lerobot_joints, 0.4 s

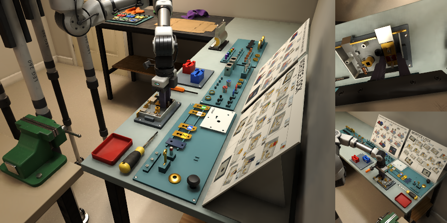R joints -63 101 104 129 91 73 117, 608 7 21, 0 0 -100, 3 100 0, 27. Torso joints 624. Camera 967 -723 529, -36 75 -56, 91 42 -2
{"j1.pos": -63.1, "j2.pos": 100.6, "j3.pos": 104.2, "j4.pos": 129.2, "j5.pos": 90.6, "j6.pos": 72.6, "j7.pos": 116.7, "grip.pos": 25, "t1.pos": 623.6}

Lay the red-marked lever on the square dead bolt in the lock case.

{"j1.pos": -63.2, "j2.pos": 100.6, "j3.pos": 104.2, "j4.pos": 129.3, "j5.pos": 90.5, "j6.pos": 72.6, "j7.pos": 116.7, "grip.pos": 38, "t1.pos": 623.6}
